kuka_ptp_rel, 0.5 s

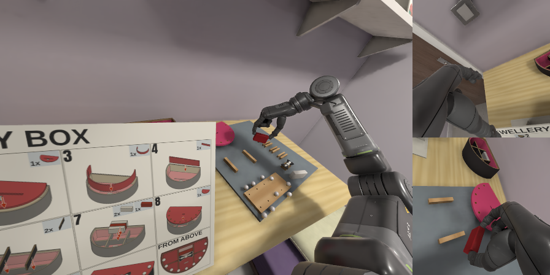R joints 129 95 -79 86 113 -95 -42, 413 -543 122, -1 -1 -100, 76 65 -1, 30, tips 15 17 124, 15 79 125, 6 45 64, -11 42 58, -22 42 52. L joints 151 17 -67 68 86 -115 51, 510 84 405, 0 0 -100, -100 0 0, 96, tips 15 12 123, 23 -106 124, 6 -106 125, -10 -40 67, -21 -39 60. Torso joints 93. Base. Head -38 22. Camera 233 -60 384, 57 -57 -59, -59 -78 20

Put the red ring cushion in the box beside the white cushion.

R: PTP_REL {A1 -3.53, A2 -13.31, A3 -3.60, A4 0.96, A5 3.87, A6 7.24, A7 -0.02}
R: GRIP(14.2)
R: SET_thumb({thumb_x -0.2, thumb_y 0.9, thumb_z -0.3})
R: SET_index({index_x 0.5, index_y -1.9, index_z -0.6})
L: PTP_REL {A1 -1.29, A2 0.50, A3 -0.24, A4 1.27, A5 0.03, A6 0.52, A7 0.64}
SET_torso({t1 5.0})
